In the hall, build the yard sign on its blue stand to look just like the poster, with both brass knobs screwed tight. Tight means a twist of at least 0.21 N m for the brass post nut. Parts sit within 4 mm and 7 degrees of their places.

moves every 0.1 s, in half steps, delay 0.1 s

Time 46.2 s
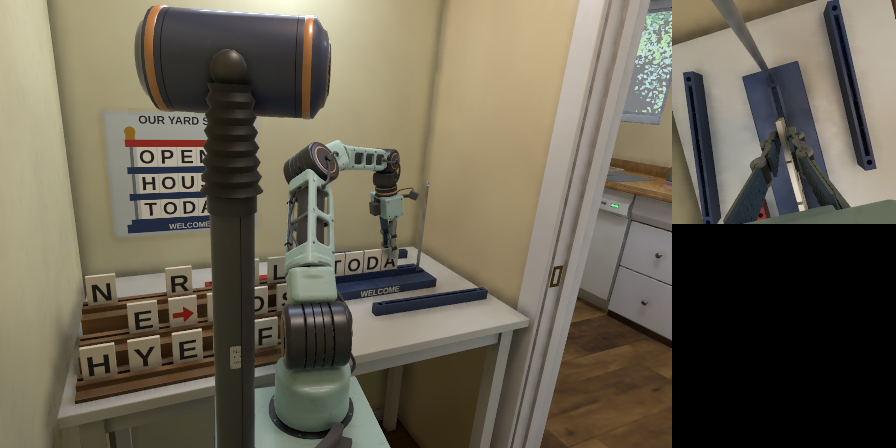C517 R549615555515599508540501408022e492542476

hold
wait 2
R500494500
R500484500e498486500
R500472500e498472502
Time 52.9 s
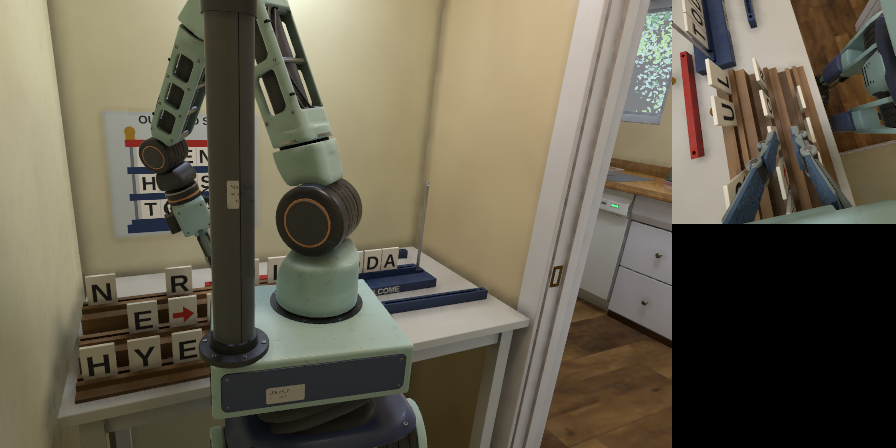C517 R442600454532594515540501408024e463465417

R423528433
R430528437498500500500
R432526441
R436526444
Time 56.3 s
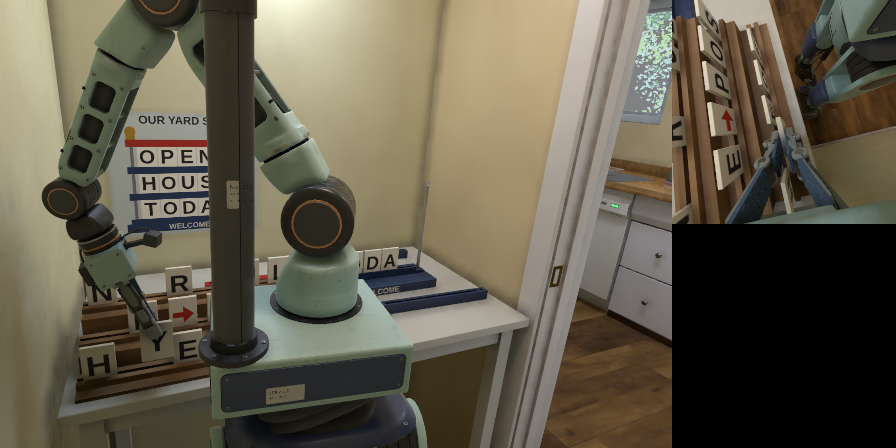C517 R424610426532594515540501408007e450471409

R598456550
R599478570
R595492578
R595494582
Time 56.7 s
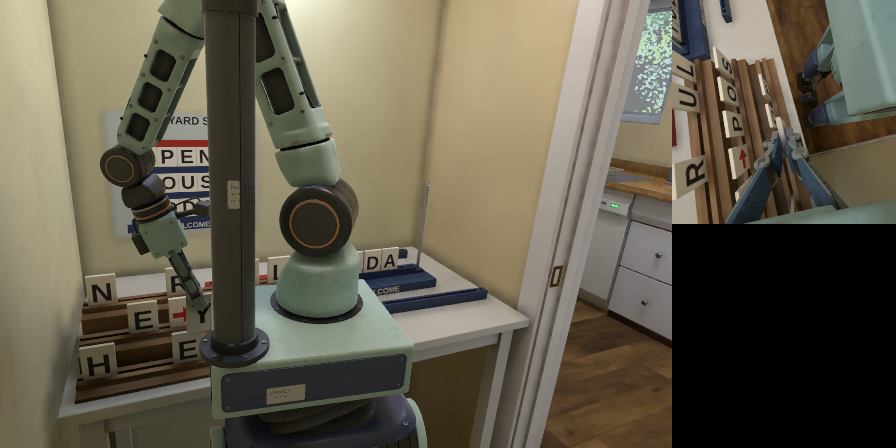C517 R447599438532594514540500408007e473461413

R593494583
R593496581
R593496581
R595496582
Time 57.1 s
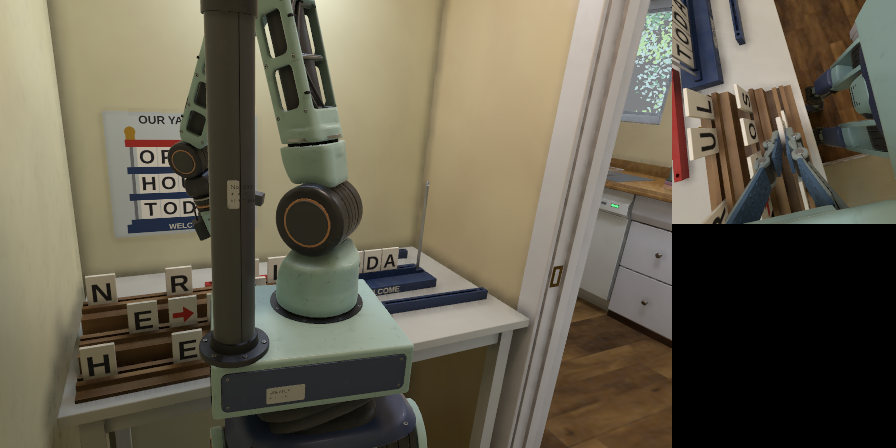C517 R465598454532594514540500408007e480459416

R595494584502500500500
R593494585
R593494585
R595494586e495508532
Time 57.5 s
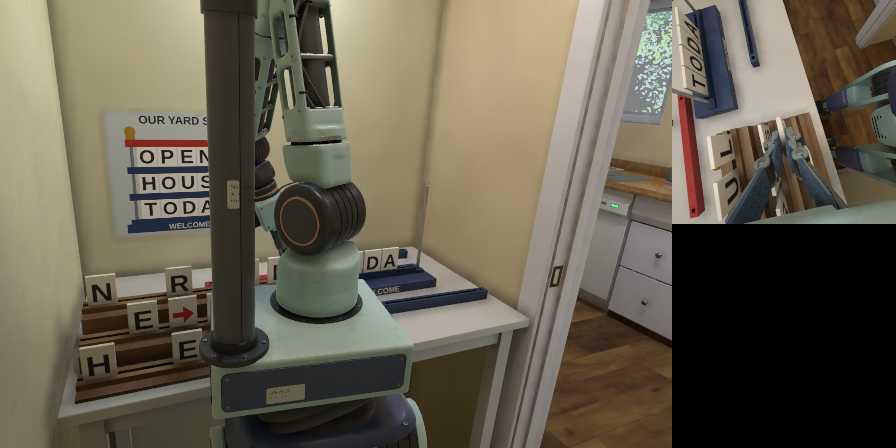C517 R485597472531594513539500408007e486458420

R593496583
R593494585
R595494586
R597494586
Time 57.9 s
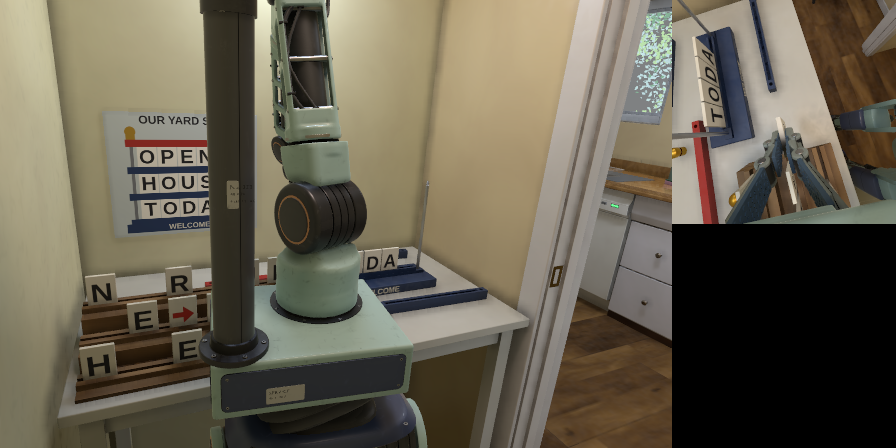C517 R506596491532594514539500408007e486460429

R595496584
R593496585502498498500
R595494584
R595494586
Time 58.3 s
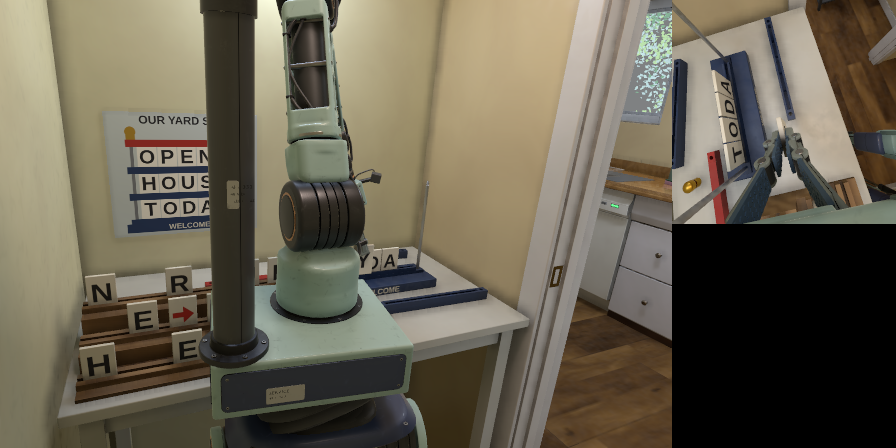C517 R526595509532594514540500408007e489465442

R595496584
R595496584
R595496586e544542562
R593498587
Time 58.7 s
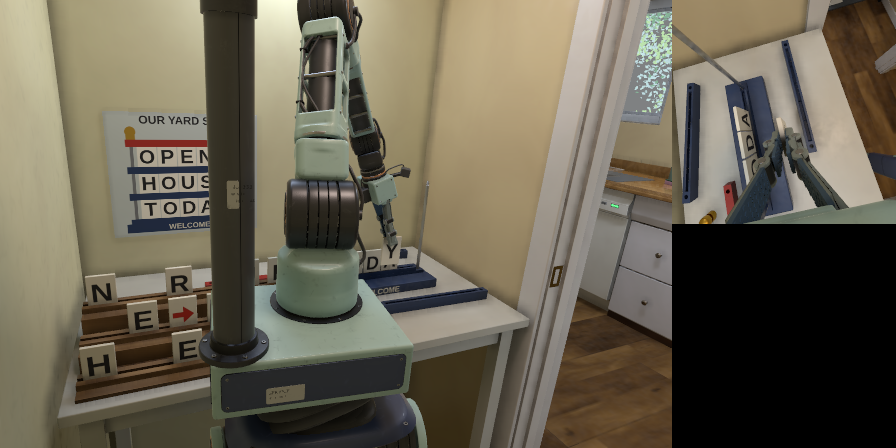C517 R550594530532594514540500408007e502474460

R581508589502500498500
R570522595
R536546593
R501560582
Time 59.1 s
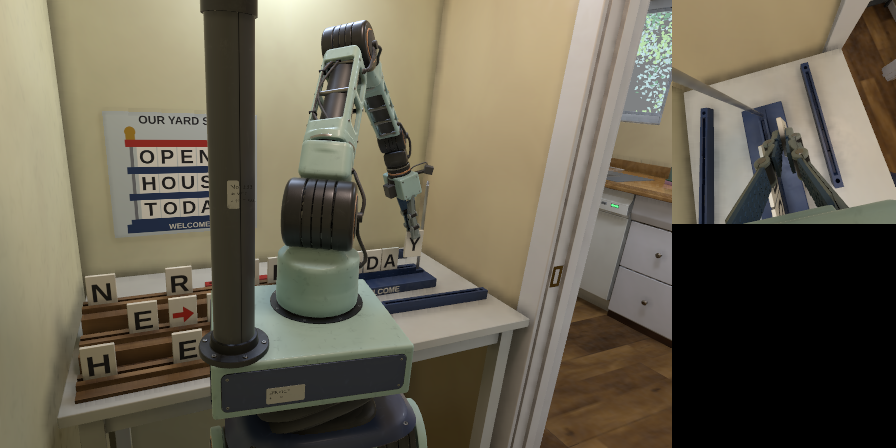C517 R566597550532594513540499408007e511489475

R484552561
R481538539
R489520516
hold
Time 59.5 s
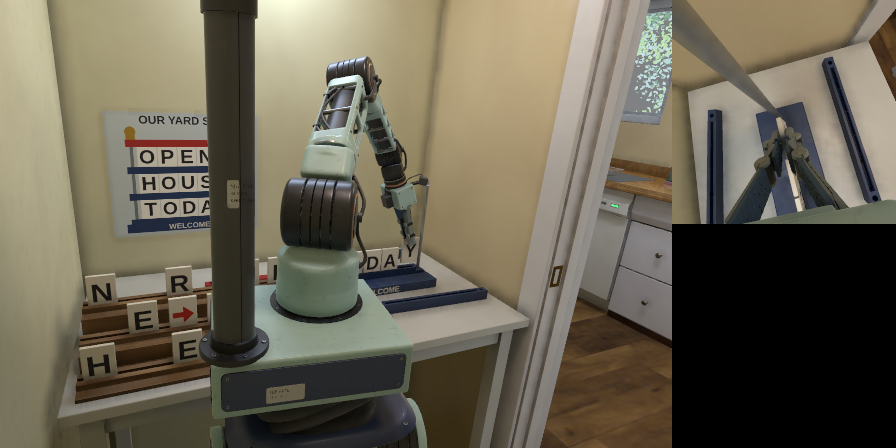C517 R564607561533593514540500408007e511498481

hold
hold
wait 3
R498502500
R498506500
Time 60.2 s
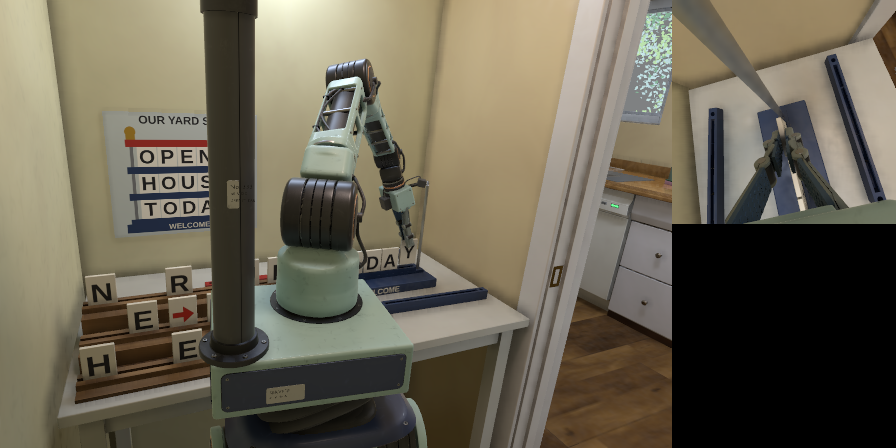C517 R563608562533593515540500408007e511498481

R498510500
R496512500
R496512498
R498510498
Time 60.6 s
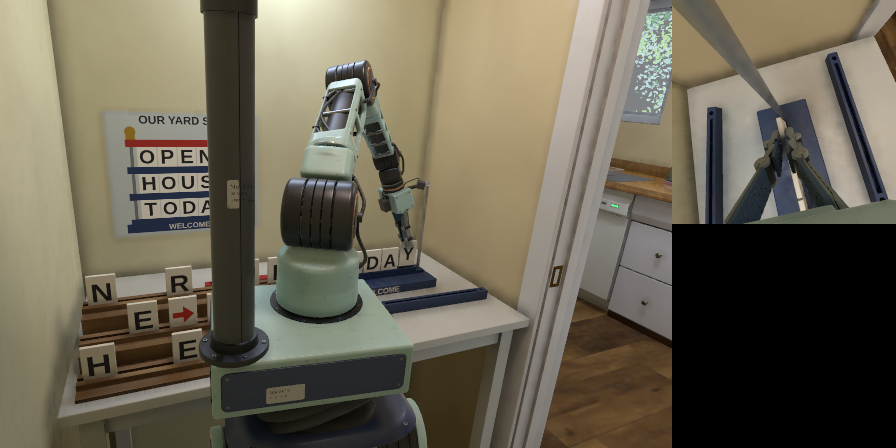C517 R563610562533593515540500408007e510499482

R500510500
R500510500
R500512502
R500510500
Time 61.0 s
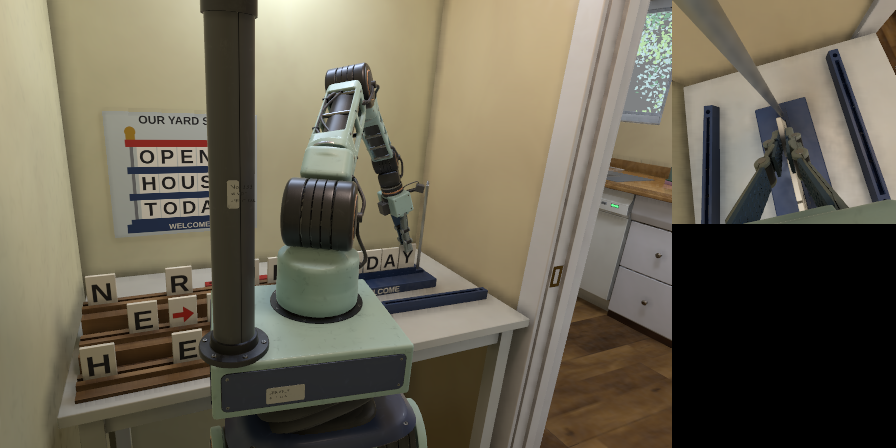C517 R563612561533593514540500408007e510501483

R500510500
R498510500
R500514502
R500502502500500500500
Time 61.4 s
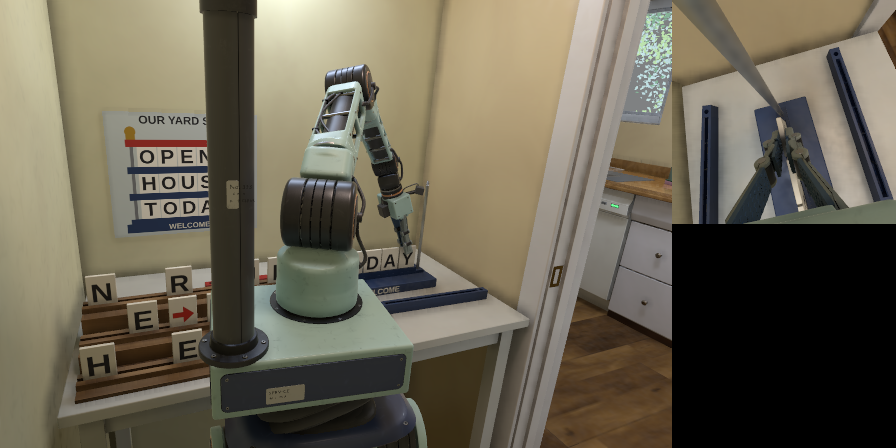C517 R563613561533593515540500408007e510501483

hold
R500502500500500502500
hold
hold
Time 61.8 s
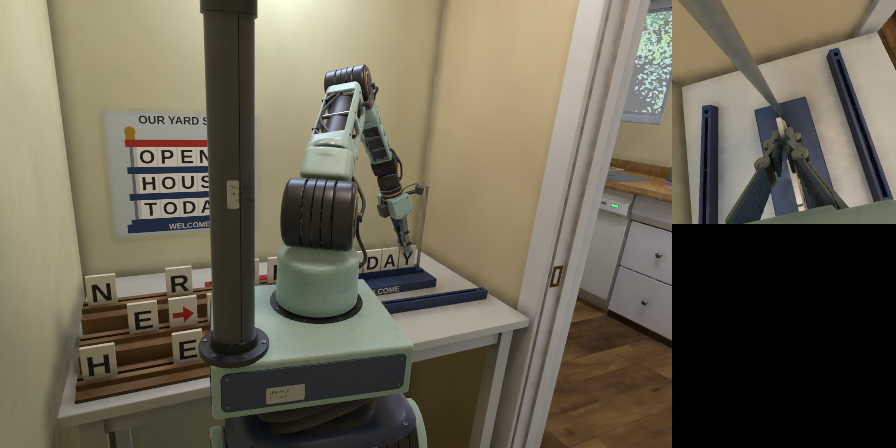C517 R563613561533593515540500408007e510501483

hold
R500492500
R500482500
R500476502
R500480502
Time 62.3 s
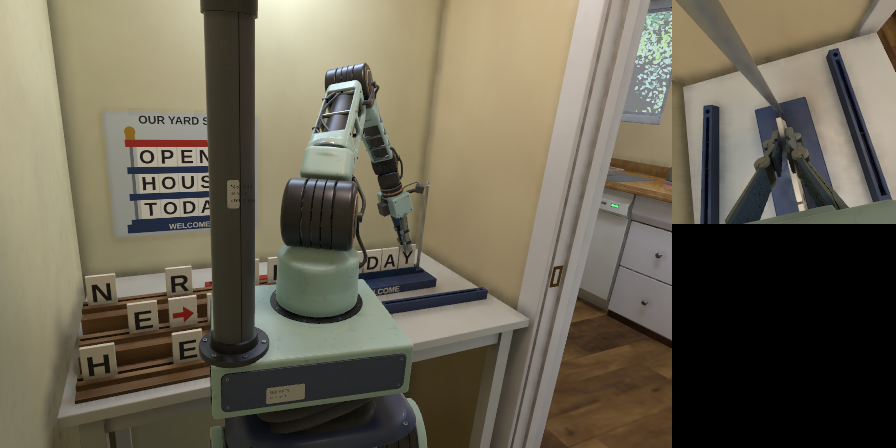C517 R562611561533593515540500408007e510499482

hold
hold
hold
hold
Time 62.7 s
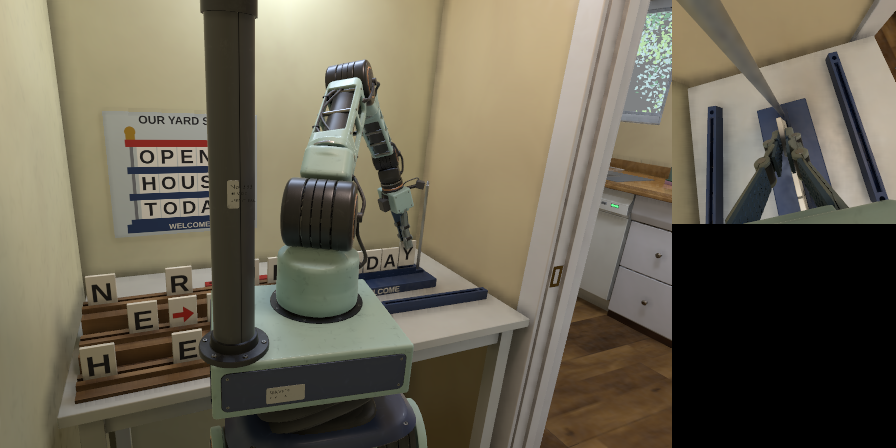C517 R562609562533593515540500408007e510499482

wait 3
R500502498
R502506498
R502510498
R500512498
R500510498
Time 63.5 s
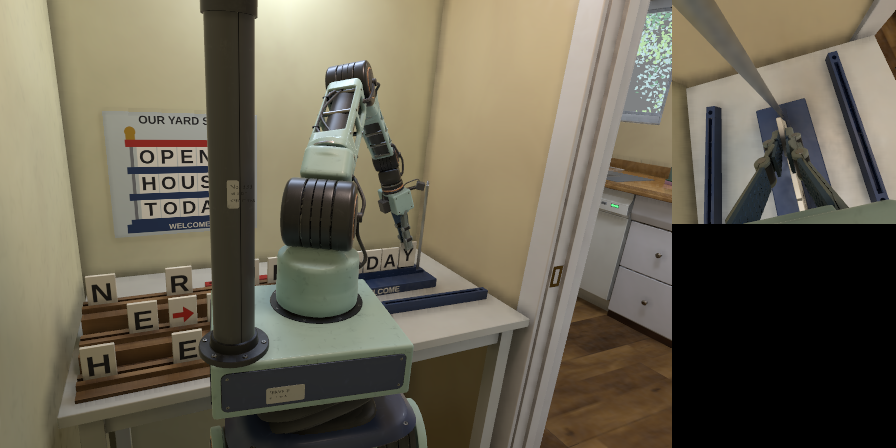C517 R563610561533593515540500408007e510499482

R500510500
R500510500
R500510500
R500510500
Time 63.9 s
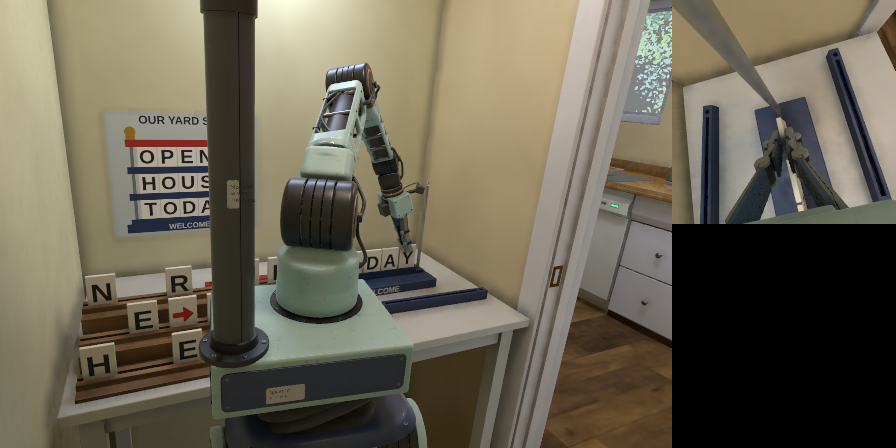C517 R563613561533593515540500408007e511500483

R500510500
R500514500
R500502500
hold
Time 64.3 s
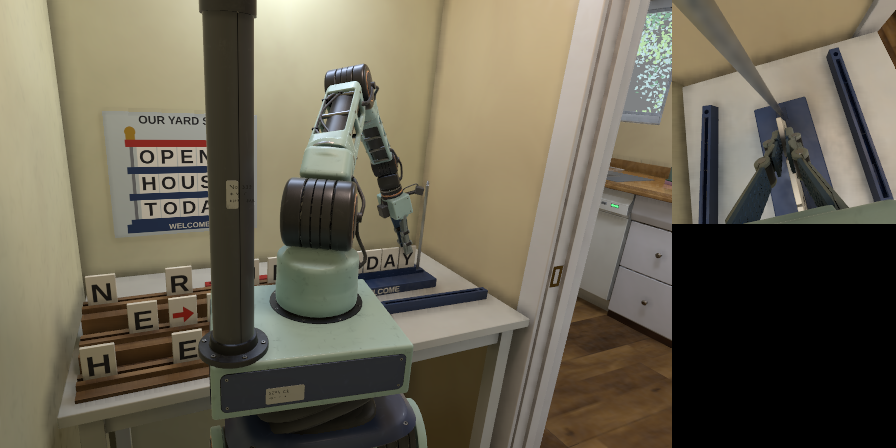C517 R563613561534593515540500408007e510501483

hold
R500502500
hold
hold
R500492500
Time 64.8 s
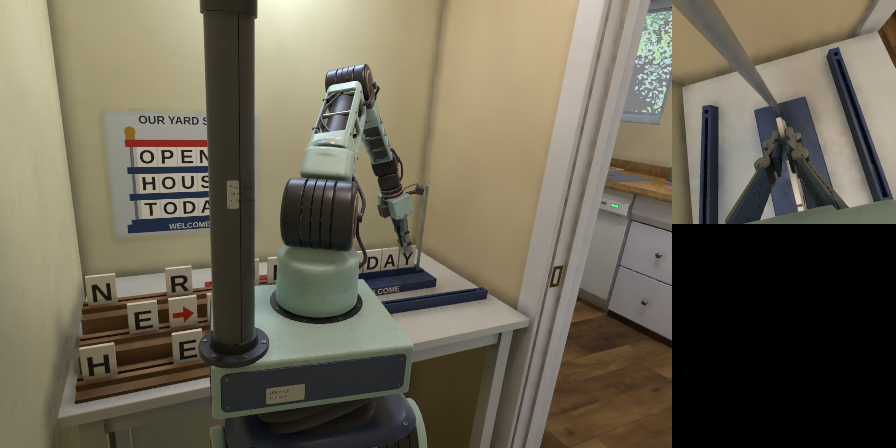C517 R563613561533593515540500408007e510501483

R500482498
R502476500
R502480500
R500490502
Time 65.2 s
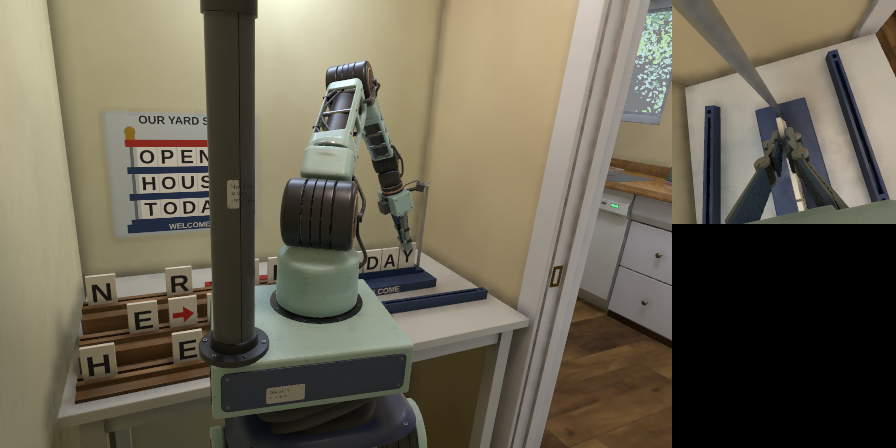C517 R563610561533593515540500408007e511498481

hold
hold
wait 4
R500502500
R500506500502502500500
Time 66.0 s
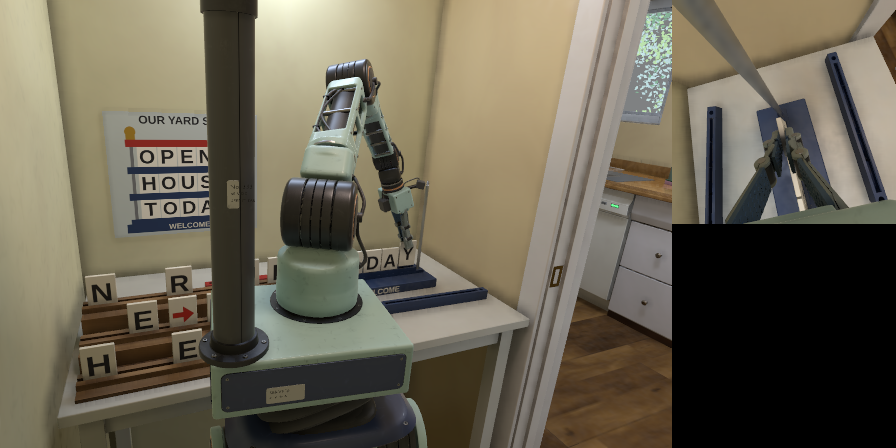C517 R563609561533593515540500408007e511498482

R500510500
R500512500
R500510500
R500510500
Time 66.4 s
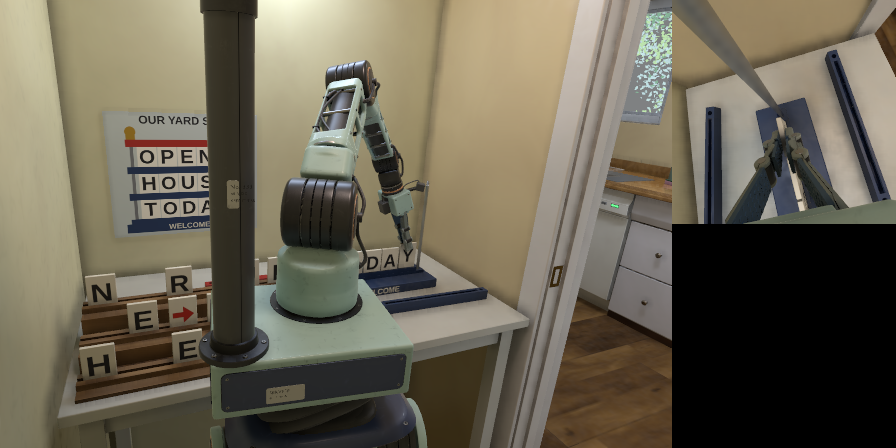C517 R563611561533593515539501408007e510499482

R500510500
R500510500
R500510500
R500510500
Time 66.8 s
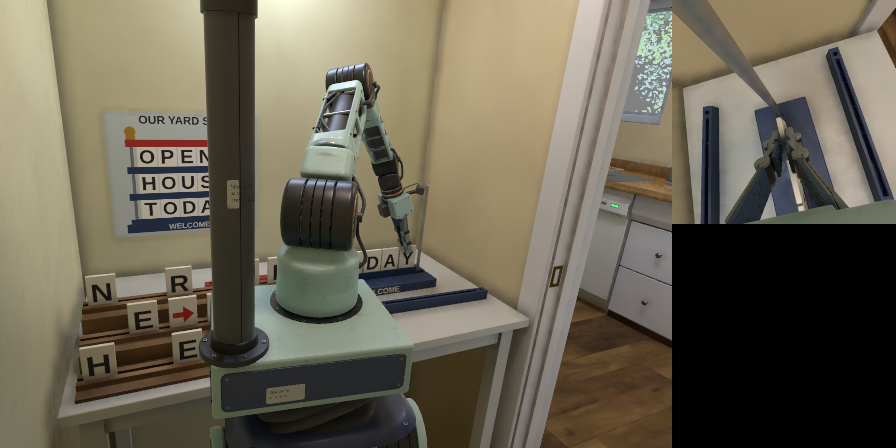C517 R563613561533593515539501408007e511500483

R500514500
R500502502
hold
R500502500
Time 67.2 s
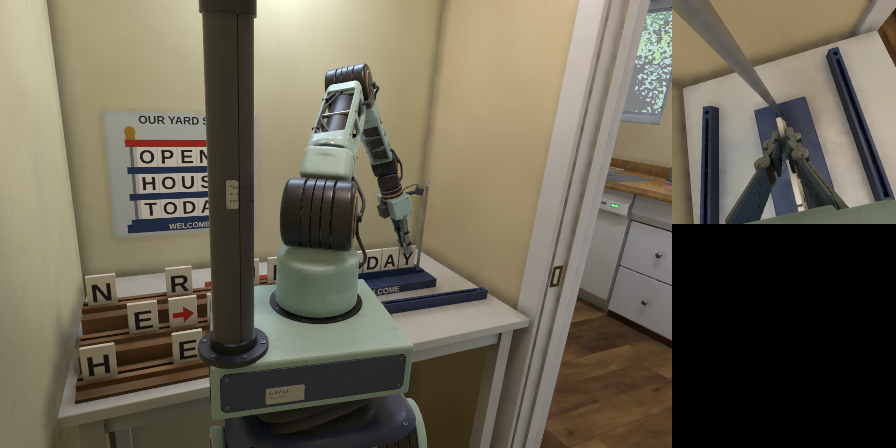C517 R563613561533593515539501408007e510500483

hold
hold
hold
R500502500500500500517
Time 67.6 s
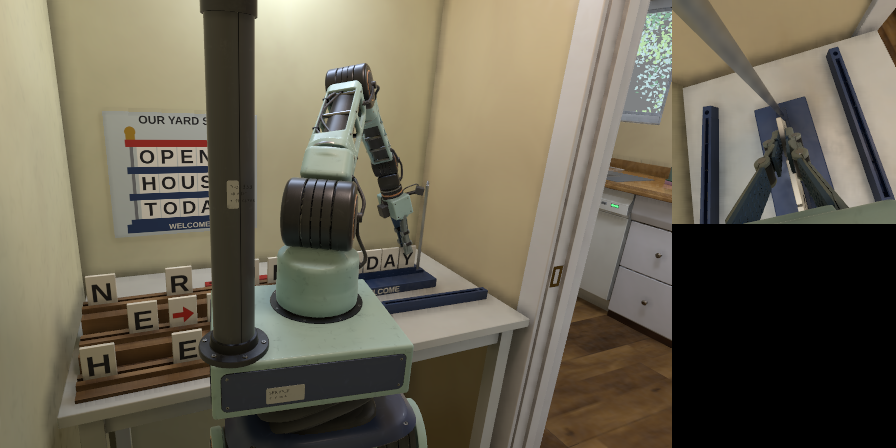C517 R563613561533593515539501408007e510500483

hold
hold
hold
hold
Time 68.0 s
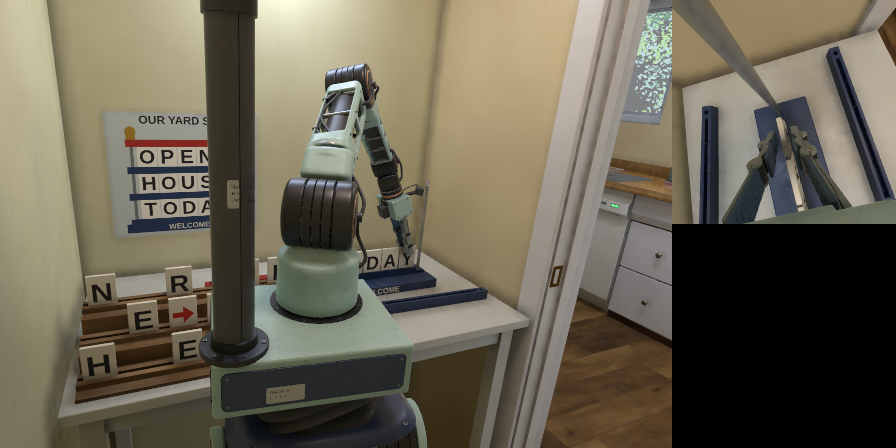C517 R563614561533593515539501408024e510500483

hold
R500480500
R500456500
R500428496
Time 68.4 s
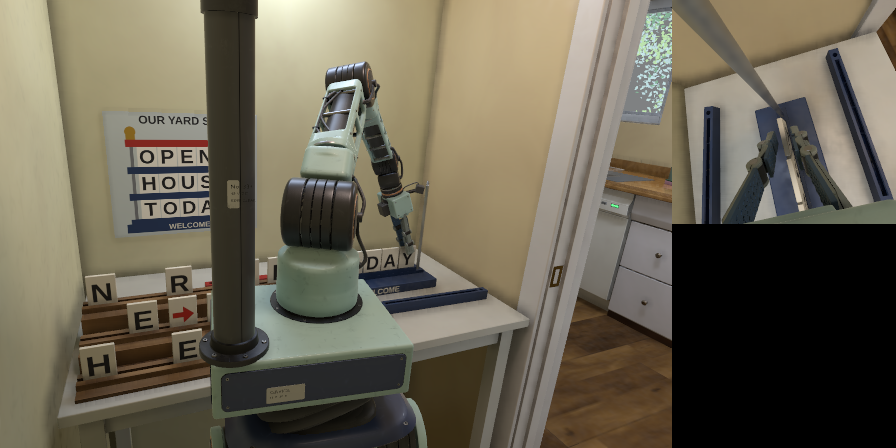C517 R563609561533593516539501408024e510498481

R495416486
R486428456
R475454425
R470484405
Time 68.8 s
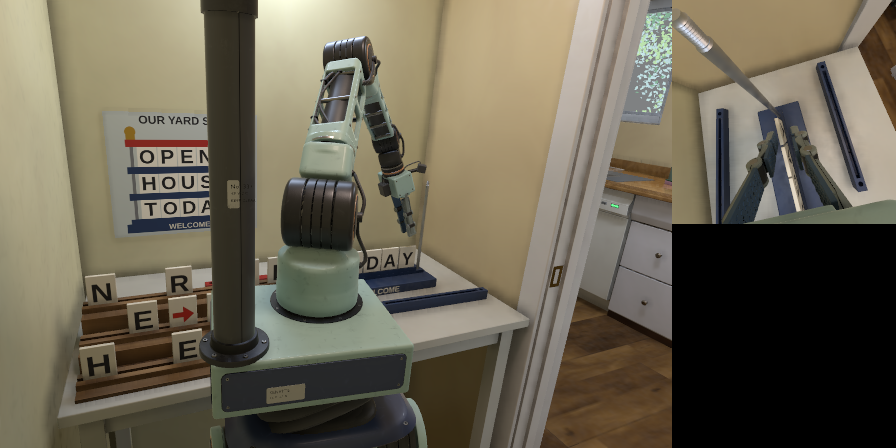C517 R560594552533593516539502408024e507484471

R468506399
R466518395
R468518397
R472518405
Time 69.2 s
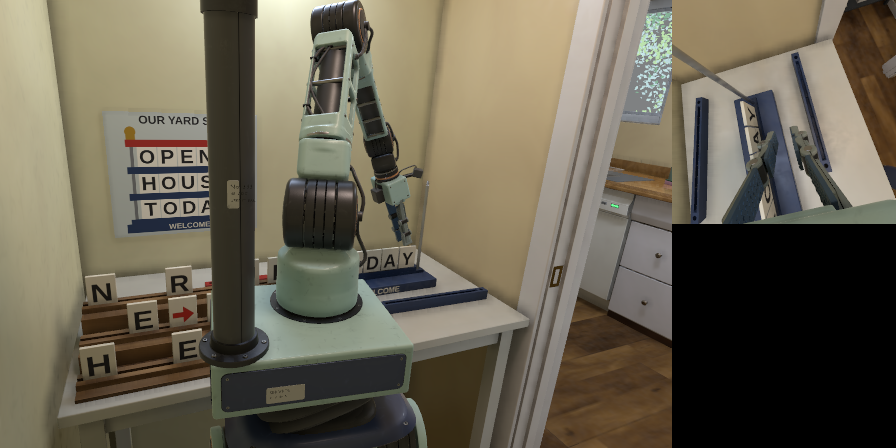C517 R554596532534593516539502408024e503475461

R477522417
R484520441
R491516462e488496492
R497508482e492500500
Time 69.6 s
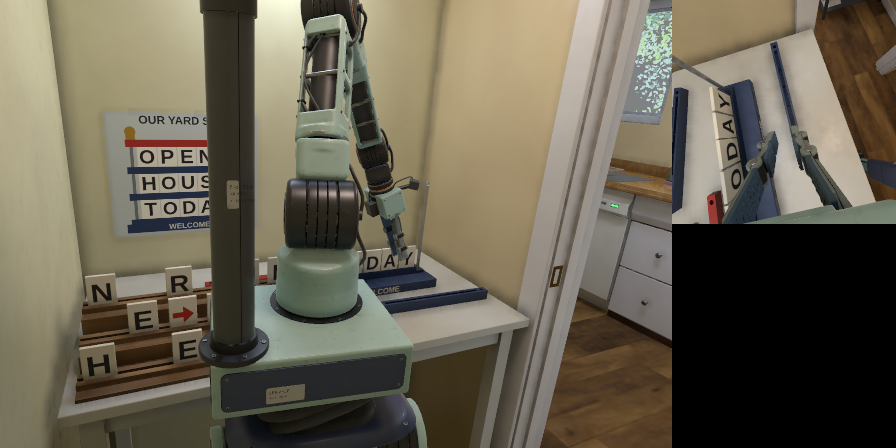C517 R550600516534593516539502408024e500470453

hold
hold
hold
B500499500
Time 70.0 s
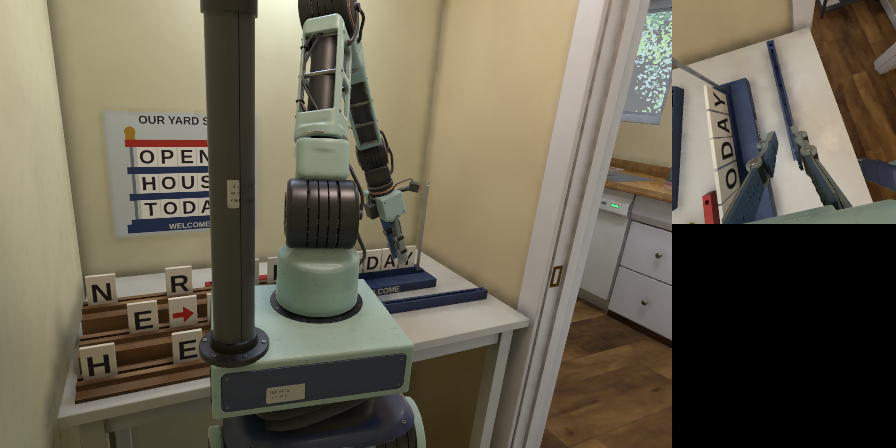C517 R549601515533593515539501408024e498469453

B500496501
B501491503
B502486505
B503482506
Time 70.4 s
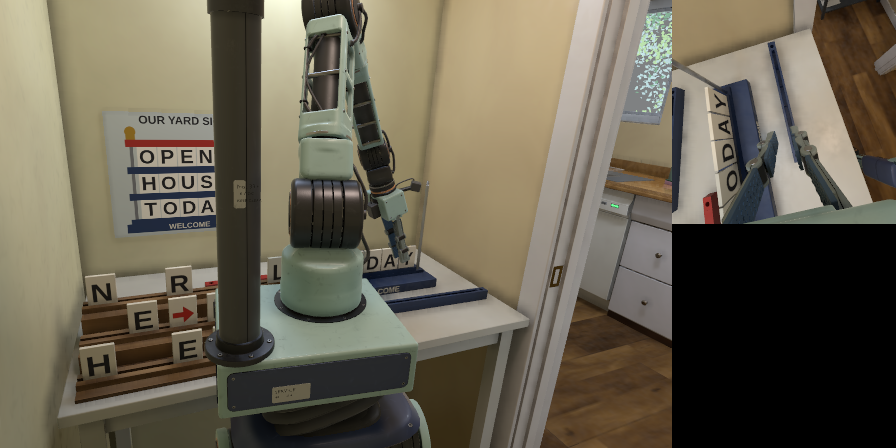C517 R552601516533593516540501408024e501469455

B503478507
B503474508
B503470509
B504468509
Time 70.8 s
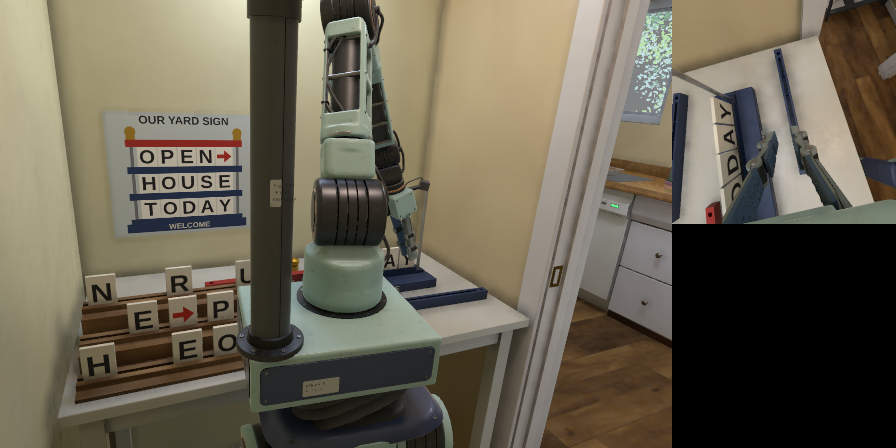C517 R558601521533593516542501409024e508469458

B505466510
B505465511
B505464512
B505463512
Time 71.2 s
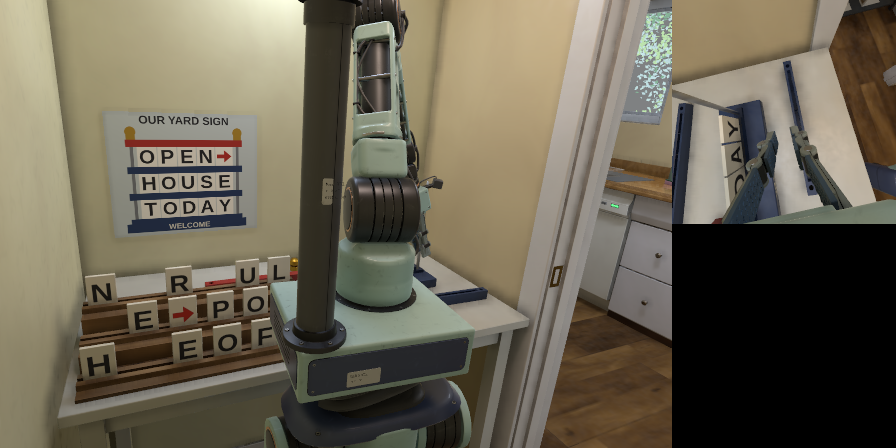C517 R569601530532593517545501411024e523469466

B504463511
B504464511
B504466510
B504468510
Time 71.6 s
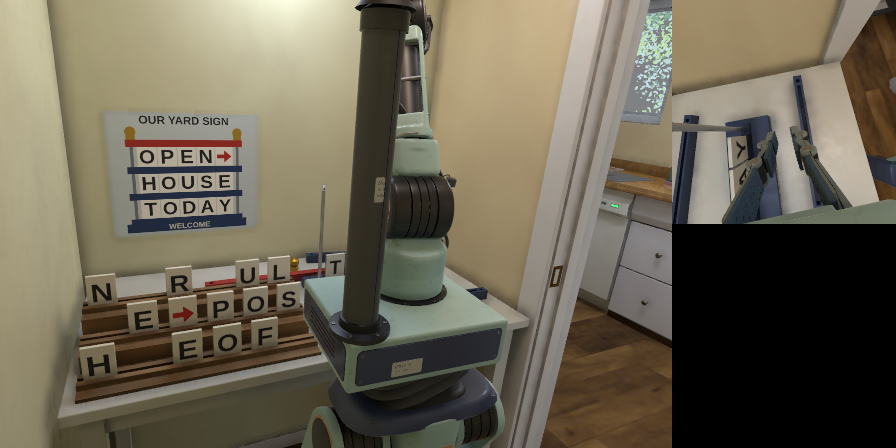C517 R578601537532593518548501412024e532469471

B504471509
B504474508
B503477507
B502481506
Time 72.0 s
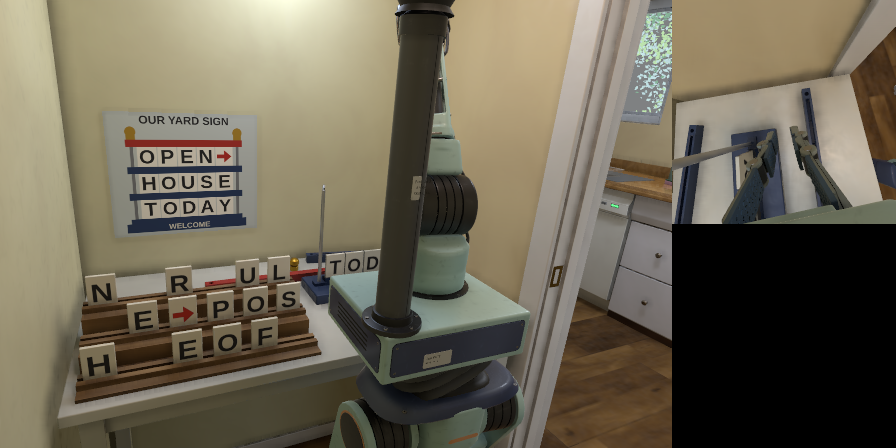C517 R586601545531593519550501413024e542469477

B502486504
R498500498 B501490503
hold
hold
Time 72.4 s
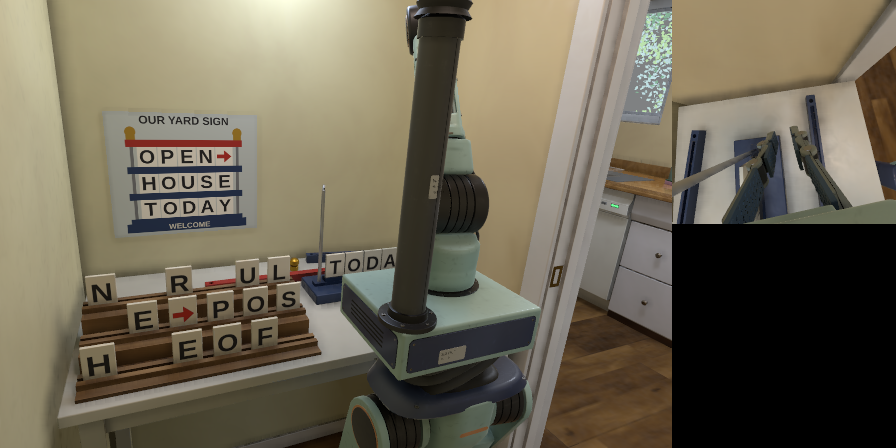C517 R590601548531593520551501414024e548469480

hold
hold
hold
R478496499500502502500
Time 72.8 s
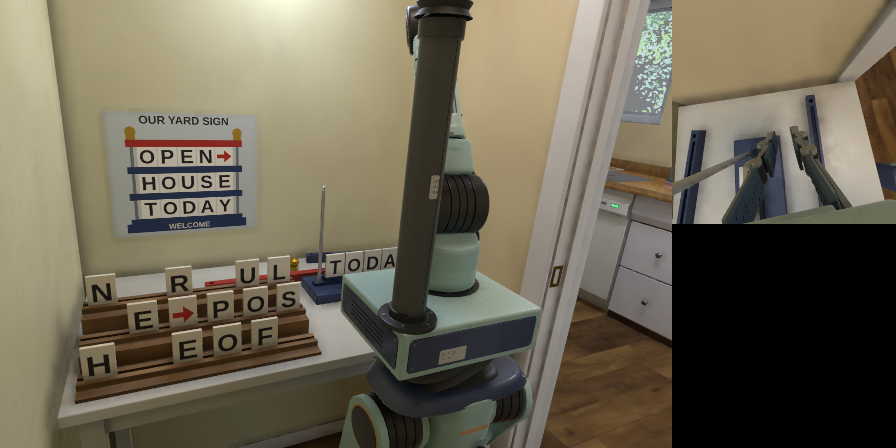C517 R590601548531593520551501414024e547469480

R450492500498504504500
R420490499496506506500
R396492500496510508514
R382492498496510508500
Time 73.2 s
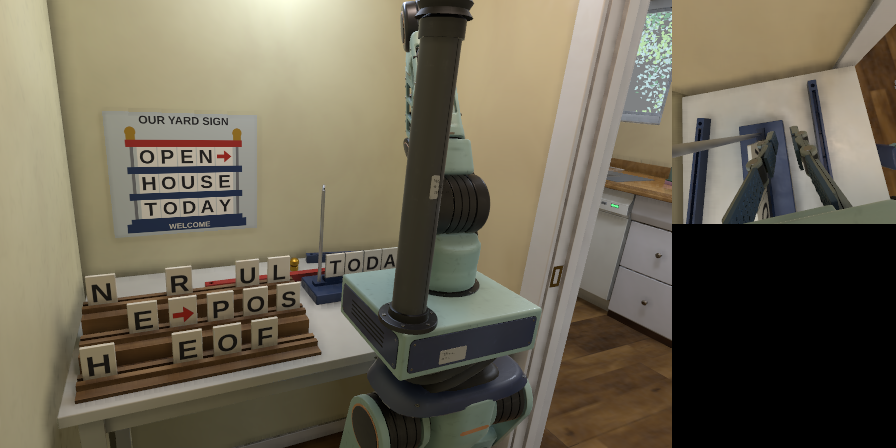C517 R577599547528594517548502412024e544469478

R376490499494510508500
R380490501494510508500
R380492503496512510500
R382496512496512512500
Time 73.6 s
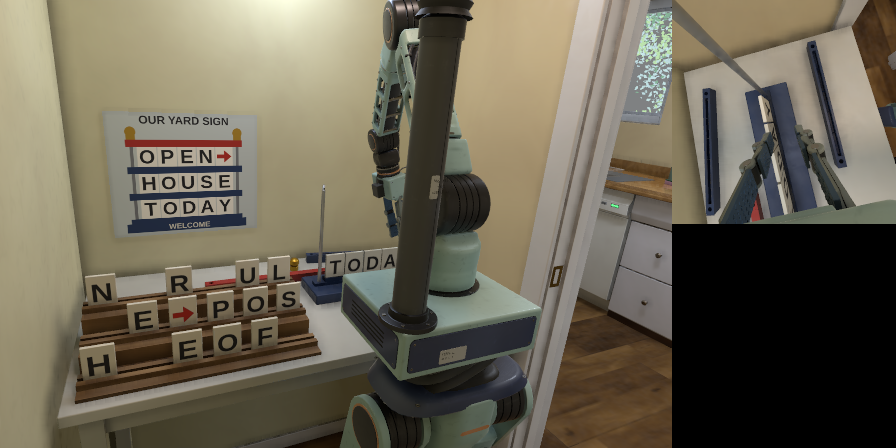C517 R549597547524596512541501409038e537469475

R387502530494512512500e465526527
R422514567492512512500e470546557
R460528598494512512500
R488538611496510510500
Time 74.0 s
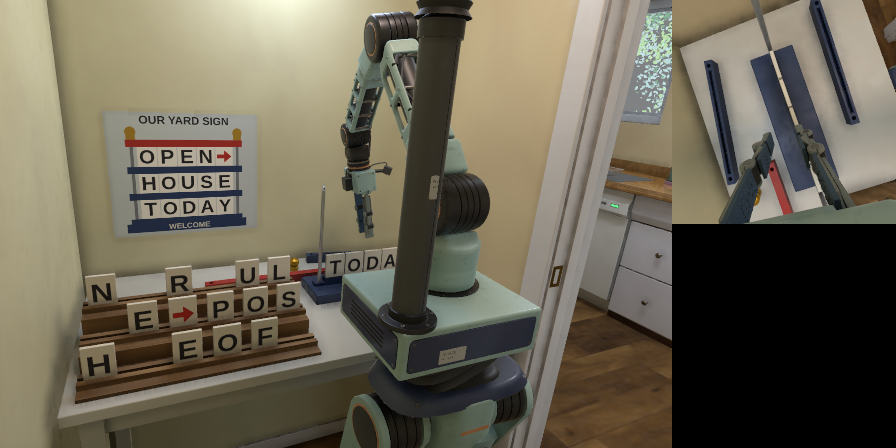C517 R528598557517598506532500405038e529475482

R502544608498508508500
R506548598500504506500
R507550588
R507552582
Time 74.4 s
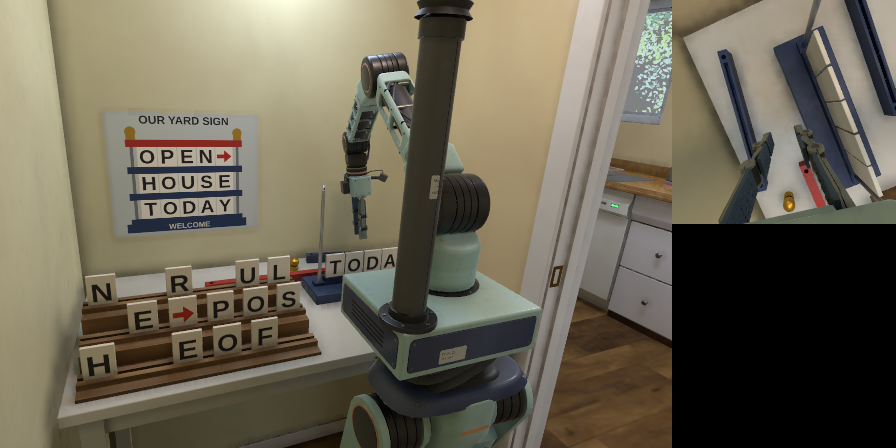C517 R527608579512599502527499404038e529492500

R507556580
R507558578
R509556574
R506546560
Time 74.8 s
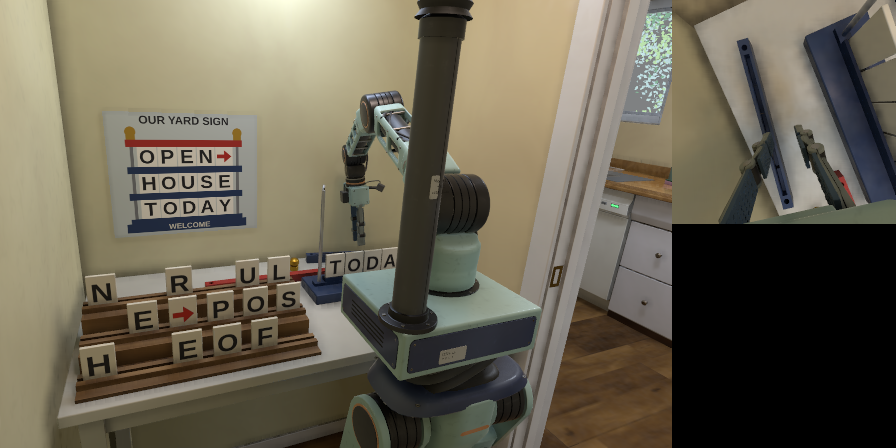C517 R528620595512599502527499404038e530512513

R506530544
R505514524
hold
hold
